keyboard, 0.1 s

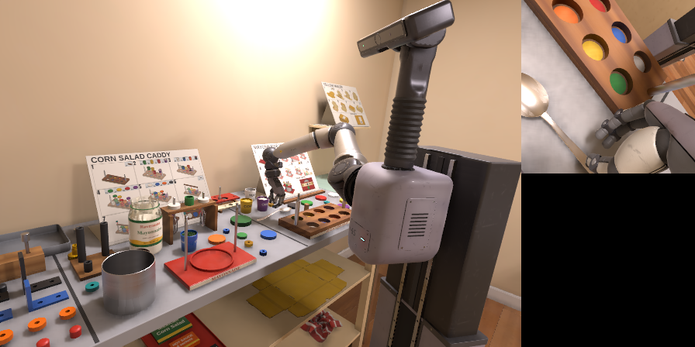R 78 400 1171, -27 92 28, 64 39 -66, 16, tips 13 25 104, 20 54 105, 5 53 105, -9 34 56. Base. Camera 1317, 1 23 97, 100 -6 0

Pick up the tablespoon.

-
